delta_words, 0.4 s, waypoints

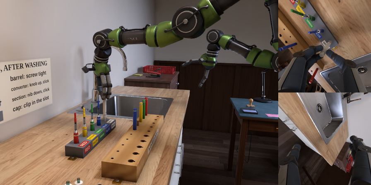R 304 164 1342, -56 70 44, -54 -72 44, 126, tips 0 -75 146, 12 74 147, -12 74 147. L -143 220 997, 14 96 -23, -51 27 81, 6, tips 0 12 146, 12 -12 147, -12 -9 147. Base. Camera 365, 0 20 98, 100 -2 0

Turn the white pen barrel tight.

R right 0 tipaway 0i500500500m500500500 L right 4 down 2 cw 63 close 6t500486494i500510496m500509495 B500500500
